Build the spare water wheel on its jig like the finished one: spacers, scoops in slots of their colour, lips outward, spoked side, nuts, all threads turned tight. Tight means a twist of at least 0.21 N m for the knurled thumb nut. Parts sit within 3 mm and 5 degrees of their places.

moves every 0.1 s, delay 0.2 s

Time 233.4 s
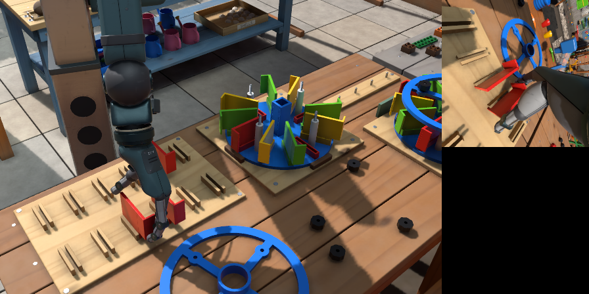C539 R459656396457590496569530434096t516489624i521602625m504604626e452525462

Rt500503501i500497500m500495500
Ri500490500m500489500
Ri500496501m500489500
Rt500508502i500503499m500502500
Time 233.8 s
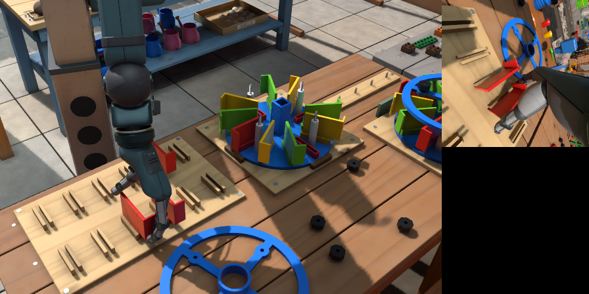C539 R459656396457590496569530434095t515489623i521599626m504599626e452525462

Rt500516503i500500501m500504500
Rt500523504i500492502m500501500
Ri500487503m500497500
Rt501519502i500484503m500495500
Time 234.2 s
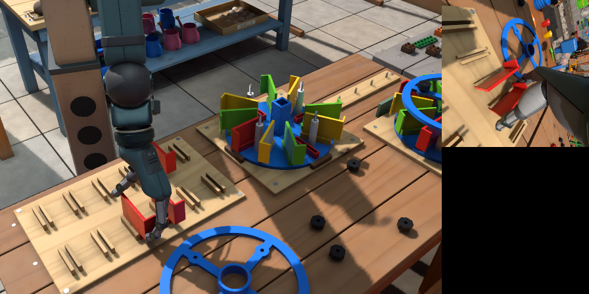C539 R459656396457590496569530434091t515495625i521602625m504599626e452525462

Ri500484503
hold
hold
R500484501
